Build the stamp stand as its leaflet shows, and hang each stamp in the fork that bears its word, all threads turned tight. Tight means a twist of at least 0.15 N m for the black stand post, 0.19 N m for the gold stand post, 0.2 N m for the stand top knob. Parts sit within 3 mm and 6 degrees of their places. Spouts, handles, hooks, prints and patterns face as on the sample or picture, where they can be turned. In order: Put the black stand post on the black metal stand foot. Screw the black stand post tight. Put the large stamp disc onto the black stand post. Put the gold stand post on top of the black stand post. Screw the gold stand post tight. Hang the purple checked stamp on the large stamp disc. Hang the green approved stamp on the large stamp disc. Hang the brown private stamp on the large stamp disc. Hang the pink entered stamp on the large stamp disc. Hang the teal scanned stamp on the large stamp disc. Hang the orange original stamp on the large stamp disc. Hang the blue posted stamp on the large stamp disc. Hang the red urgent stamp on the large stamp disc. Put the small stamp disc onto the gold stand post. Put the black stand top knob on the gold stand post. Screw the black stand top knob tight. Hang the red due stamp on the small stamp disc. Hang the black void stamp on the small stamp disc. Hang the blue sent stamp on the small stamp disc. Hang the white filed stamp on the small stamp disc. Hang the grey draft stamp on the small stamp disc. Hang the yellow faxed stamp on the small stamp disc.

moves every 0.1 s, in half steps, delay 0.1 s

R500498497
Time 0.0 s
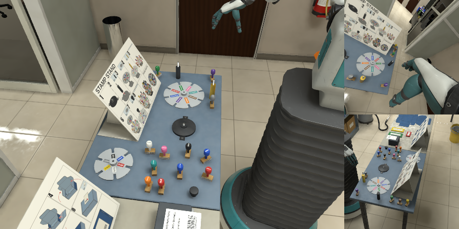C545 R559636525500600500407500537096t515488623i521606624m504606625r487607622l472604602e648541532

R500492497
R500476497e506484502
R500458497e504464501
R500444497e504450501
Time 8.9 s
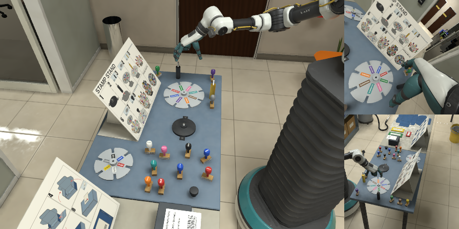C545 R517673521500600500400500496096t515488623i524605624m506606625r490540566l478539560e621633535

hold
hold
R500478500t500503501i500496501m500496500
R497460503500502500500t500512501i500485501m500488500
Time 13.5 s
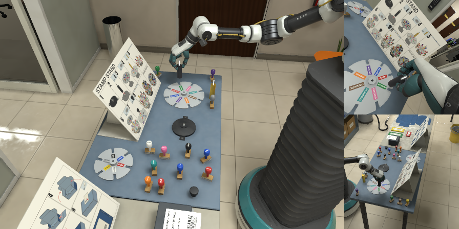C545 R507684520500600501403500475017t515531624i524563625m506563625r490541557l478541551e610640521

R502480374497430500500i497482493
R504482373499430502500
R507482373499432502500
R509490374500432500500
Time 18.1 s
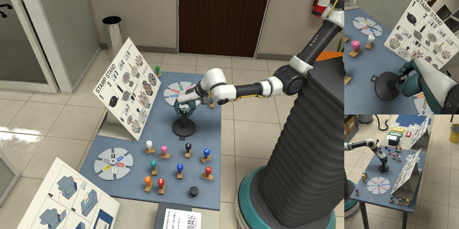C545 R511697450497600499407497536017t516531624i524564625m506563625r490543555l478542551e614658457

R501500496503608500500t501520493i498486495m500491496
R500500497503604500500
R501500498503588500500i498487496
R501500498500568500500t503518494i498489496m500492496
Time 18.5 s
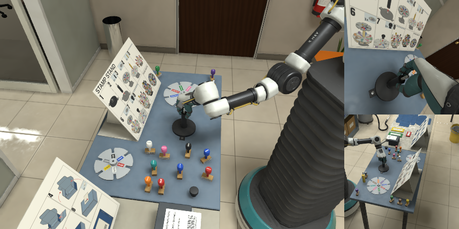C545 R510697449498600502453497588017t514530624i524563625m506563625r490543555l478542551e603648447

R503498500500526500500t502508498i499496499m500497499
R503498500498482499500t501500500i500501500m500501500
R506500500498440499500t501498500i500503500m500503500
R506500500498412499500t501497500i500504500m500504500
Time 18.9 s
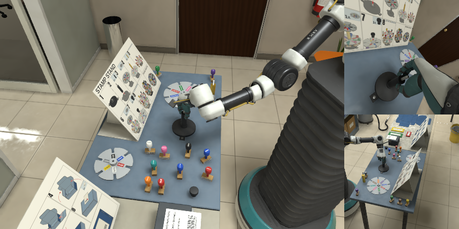C545 R510697449498600502461497592020t514529624i524564625m506564625r490543555l478542551e598642445

R504498501500398497500t500498500
R503494500500390497500
R503494500498390499500t500499500i500501500r500498504l501498503
R503496500500388500500m500501500r500499503l500499503
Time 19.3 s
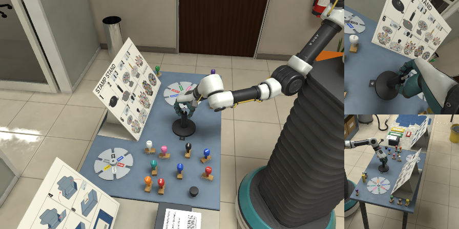C545 R511697449500600500411500546026t514526624i524567625m506567625r490543556l478542551e610654452

R502496501500390500500r500498506l500499503
R503496500500390500500l501497504
R503496500500390500500t501499500l501498504
R503496500498388499500r500500502
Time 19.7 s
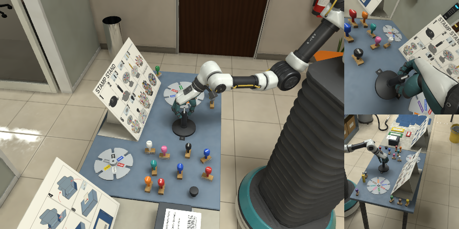C545 R511697450500600501404500473027t514526624i524568625m506568625r490541562l479539556e612658464

R500494500497388500500r500500502l500500502
R500494500497390500500r500500502
R500496500498396499500r500500502l500500501
R501494498498400499500l500501501
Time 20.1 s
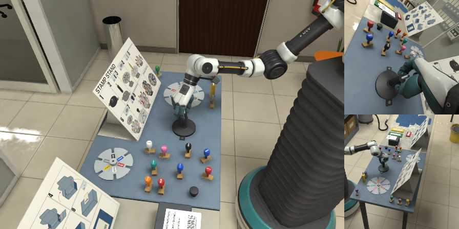C545 R510697450499600501448500415028t515525624i524568625m506568625r490541564l479538558e602652476

R501494498498414499500i499500500
R503494500500430500500t500500501
R504494498500454500500
R504494498500478500500
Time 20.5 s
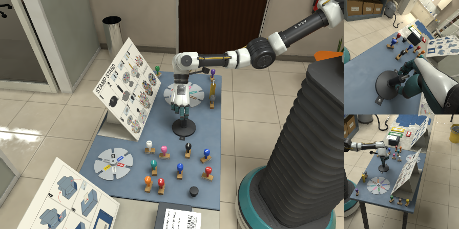C545 R510697450500600500500500400028t515525624i523568625m506568625r490541565l478539559e586637474

R504496501500494500500
R504496501
Rr500500501
R504496498500506500500t500506500i500496500m500496501
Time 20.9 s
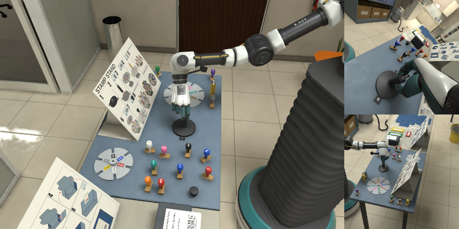C545 R510697450500600500506500400028t515525625i523568625m506569625r490541565l478539559e583633473

R503496497500524500500
R504494498500544500500i500495500m500495500
R504494501500566500500t500503499i500499500m500498499
R504496501500582500500t502515495i499493498m500493497r500500498l501500498
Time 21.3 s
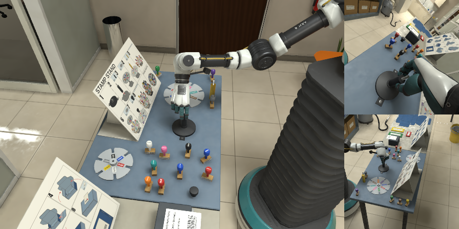C545 R510697450500600500486500401021t515529625i524565626m506566626r490541566l478539559e588639475

R504496498500594500500t503525490i498488496m500487494r500500497
R504496498500602500500t503526490i498485495m500485493l501500497
R503496497502608501500t503526489m499484493r500500497
R503496497502612501500i498485495r500500497l500500498
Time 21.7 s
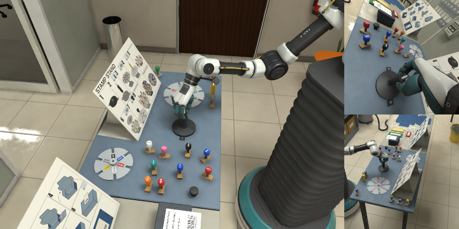C545 R511697450500600500429500430017t515533624i524565625m506566625r490541563l479539557e603653476

R503494497500612500500m499485494r500500497l500500498
R503496497500610500500t503524490i497486495m500486494r500500497l500500498
R500496497502610501500t503523491i497487495m501487494l500501498
R501496498503610500500t502521492i497488496m501488495r500501497l500501498
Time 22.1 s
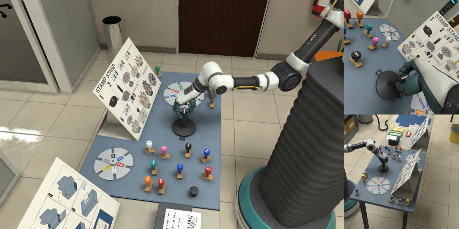C545 R511697449500600499400500498017t515533624i524565625m505565625r491540560l479540554e613659464

R501496498503610500500m500489495l500501498
R500496500501610498500t502521492l500501498
R500496500502608501500r499501498
R500496500502606501500
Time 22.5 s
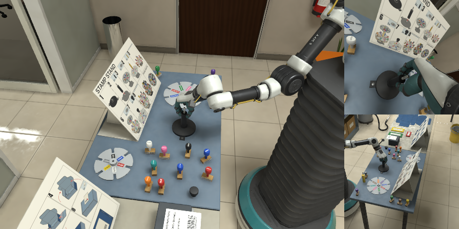C545 R511697449501600499426501567017t515532624i524565625m506565625r491541557l478541551e609653451

R502494501502588501500t503524491i498487496m500488495r499501499
R502494501500568500500t502521492i498489496m500490496
R502494501500526500500t501509498i499495499m500496499
R503494503500482500500t500499500i500501500m500501500
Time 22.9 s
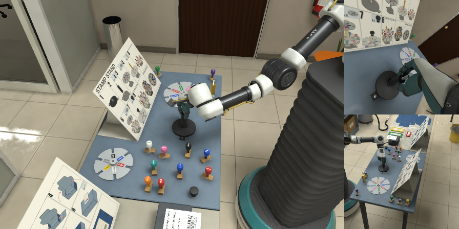C545 R510697449500600500472500596018t515532624i524565625m506565625r490542556l478541551e596641445

R504496501500438500500t500498500i500503500m500503500
R504496501500412500500t500498500i500504500m500504500
R504498501500398500500
R504496501499392502500i500501500m500500499
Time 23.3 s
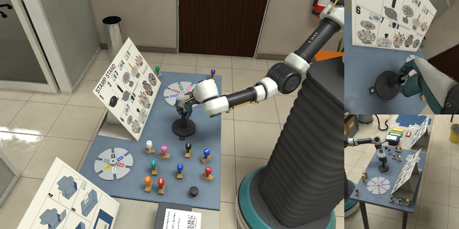C545 R511697449501600500434500576025t516528624i524568625m506568625r490542556l478541551e604648447

R503496500500388503500i500499500m500499500
R503496500500388503500t499498500r500499502l500499501
R503496500499390502500t499497500
R503496500499390502500m500501500r500499506l501498505
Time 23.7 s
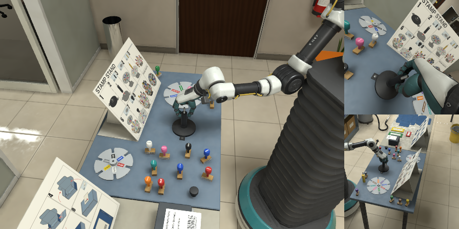C545 R511697450500600501401500511025t515527624i524568625m506568625r490541557l478541552e613657457

R501496498499388502500t500499500
R501496498500390500500i499500500
R501494498498390499500
R503496500498390499500i500501500
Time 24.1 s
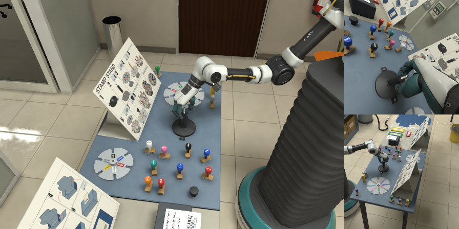C545 R511697450500600501420501439028t515525624i523568625m506569625r490541562l479539556e609657471

R503496500498394499500i501500500
R501494498497400500500
R501494498498414499500i500499500
R501494498498430499500r500499501l500500501
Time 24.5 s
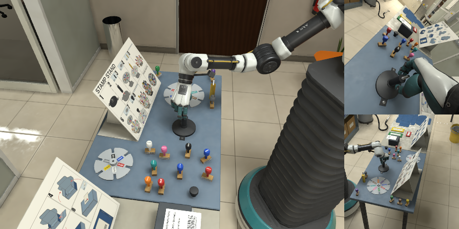C545 R510697450499600500478500402028t515526624i524569625m506569625r490541562l479539556e594646476

R504494498498454499500r500500502l500500502
R504494498500478500500r500500502
Rr500500502l500500502
Rt500499500
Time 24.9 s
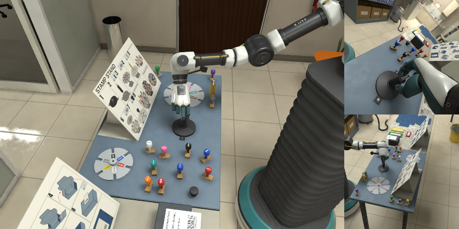C545 R510697450500600500506500400028t515526624i524568625m506569625r490541564l478539558e583633473

Ri500501500
Rm501500500r500500501
Rt500501500i500499500m501499500
R503496500500514500500t500505500i500495500m500496500
R503496500500534500500m500495500
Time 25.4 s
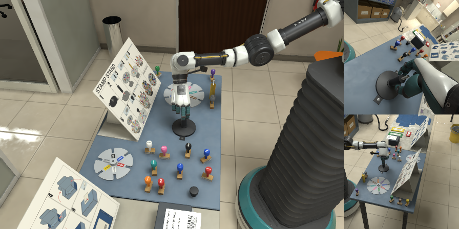C545 R510697450500600500506500400029t515525624i524569625m507569625r490540566l478539559e583633472

R506496500500556500500t500504500i500498500m500495500
R506496500500574500500t500502499i499498499m500499499l501500500
R504498501499588502500t502514496i499492498m499493497r500500498l501500499
R503498500499600502500t503525490i498487495m499487494r500500497l501500497
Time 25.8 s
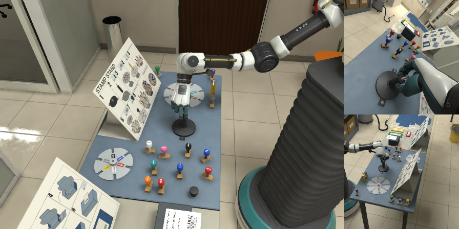C545 R511697450501600500473500404021t515529624i524565625m507567626r490540566l478539559e593645476

R503496497500608500500t503528488i498484494m499484493r500500497
R503496497500610500500i497483494m499484493r500500497l501500497
R503496497502610501500r500500497
R501496498502610501500i497484495r500500497l500501498
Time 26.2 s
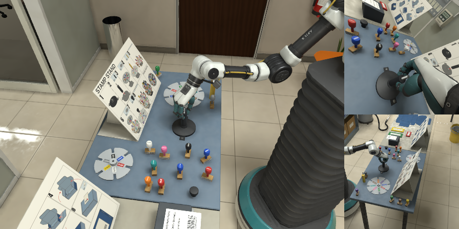C545 R511697450500600499417500445017t515533623i524564625m506566625r490540563l479539556e608657472

R501496498503612500500r500500497l500500498
R500496500501610498500
R500496500501610498500r500501497l500501498
R502496501502612501500
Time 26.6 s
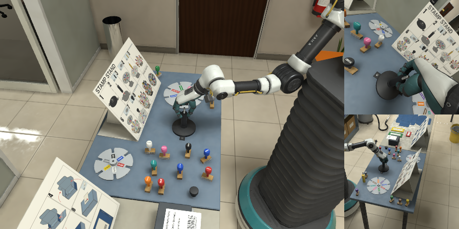C545 R511697449500600499401501516017t515533623i524564625m505565625r490540559l479539553e613658458

R502496501503610500500
R502496501503608500500t501526490m501486495r500501499l500501499
R502496501503598500500
R503496503502580501500
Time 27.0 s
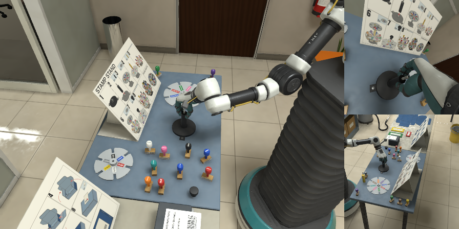C545 R510697449500600500439500579017t516532623i524564625m505565625r490541557l478541552e604649448

R503496503500550500500t501516495i499491498m499492497
R504496501500504500500t501503499i500499500m499499499
R504498501498458499500t501499500i500503500m499502500
R507498501498424499500t500498500i499505500m500504500
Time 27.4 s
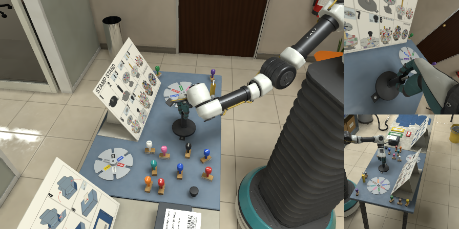C545 R510697449500600501470499595019t515530624i524563625m506565625r490542557l478541551e596640445

R506498502500402500500t499498500m500504500
R504496501500392503500i500502500m500501500
R503496500500388503500
R501496498499388502500t500498500r500499502l500499502
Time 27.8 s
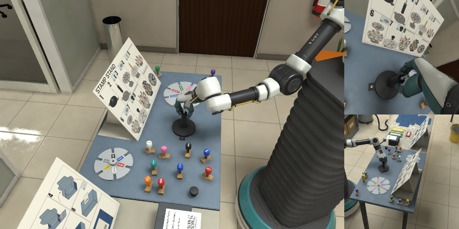C545 R511697450501600500422500562025t515528624i523568625m506569625r490542557l478541551e609653451

R503496500499390502500r500500503l500498504
R502494501499390502500t500498500m501501500r500500503
R502494501499390502500r500500503l501499504
R501494498499390502500l501500502
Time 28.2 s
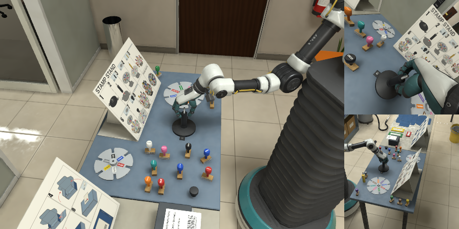C545 R511697450500600501400501492027t515526624i524569625m506568625r490541560l478540555e613658463

R501494498497390500500r500500502
R501496498498388499500r500499502
R500494500498390499500l500500501
R501494498497396500500
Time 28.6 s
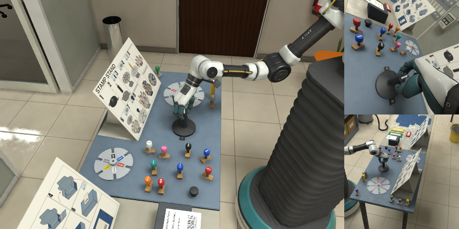C545 R511697450500600501433501426028t515526624i524569625m506569625r490541562l479539557e604654475

R501494498497408500500
R501494498497422500500r500500501
R501492498500440500500r500500502l500500501
R503494500500466500500
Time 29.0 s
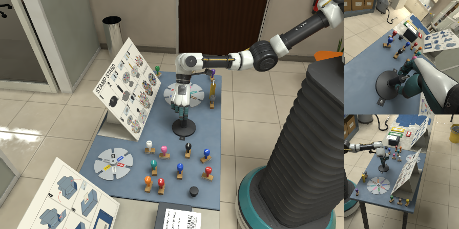C545 R510697450500600500491500400028t515526624i524569625m506569625r490540564l479539557e588640475

Rl500500501
R506496500500498500500r500500501l501500501
hold
Ri500499500m500499500
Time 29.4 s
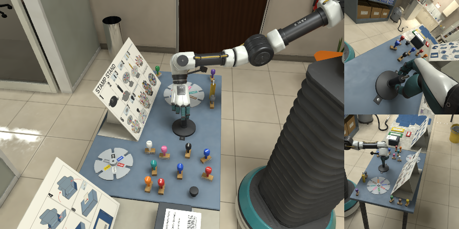C545 R510697450500600500506500400028t515526624i524569625m506569625r490540565l479539559e583633473

R503496500500514500500t500503501i500495500m500495500
R503496500500534500500
R506496500500558500500t500504500i500495500m500498500
R506496500502574501500t500503499i499498499m500498499
